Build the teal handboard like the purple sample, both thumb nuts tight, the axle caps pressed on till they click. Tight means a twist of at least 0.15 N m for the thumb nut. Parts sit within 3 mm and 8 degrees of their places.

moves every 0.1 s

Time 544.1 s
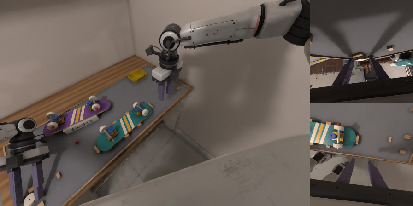C552 R513600340500600500569500573044e581512314 L390628240524550417596500528049e375545239

L500500500
hold
hold
hold
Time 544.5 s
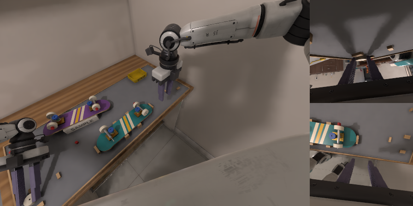C552 R513600340500600500569500573044e581512314 L390628240524550417596500528035e375545239

hold
hold
hold
hold
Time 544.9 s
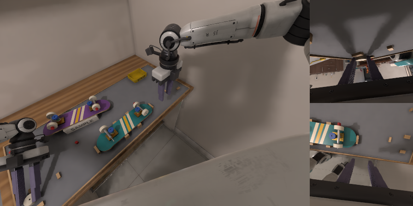C552 R513600340500600500569500573044e581512314 L390628240524550417596500528035e375545239

hold
L500493500
L502486501501500500500
L513484508508497502500
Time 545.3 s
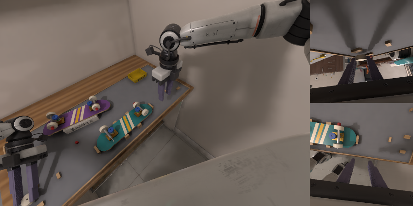C552 R513600340500600500569500573044e581512314 L391624240524552418596500528035e374544237

L525484516515494505500
L535488523520492507500e489476475
L541493527524491508500
L543495528525491509500
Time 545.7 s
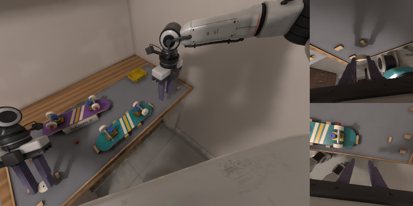C552 R513599340500600500569500573044e581512314 L407619251524579443592501539035e370534227

L543496528524490510500
L543496528524490511500
L542496528524491512500
L542496528523491513500
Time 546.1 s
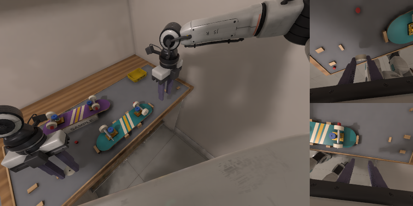C552 R513599340500600500569500573044e581512314 L426617263512597478586501552035e369530224

L541496528522491513500
L541496527522491514500e517493551
L541496526521491515500
L540496525520492515500
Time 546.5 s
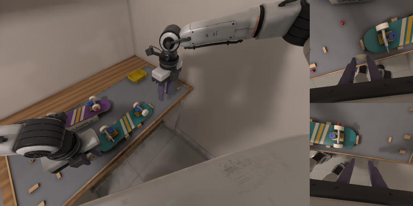C552 R513600340500600500569500573044e581512314 L444617275490599510578502563035e378530247

L538497525519492515500
L536497525518492514500
L535497523517492514500
L525502516512495510500
